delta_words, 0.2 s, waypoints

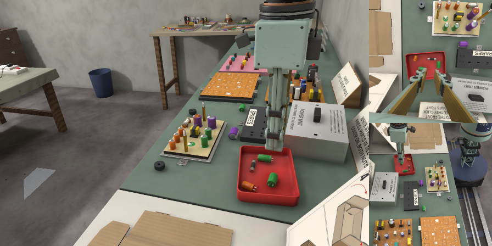R 169 314 490, 0 100 -1, 43 0 90, 26. Camera 417, -4 48 88, 100 9 0

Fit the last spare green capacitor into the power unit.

R down 1 away 52 cw 12
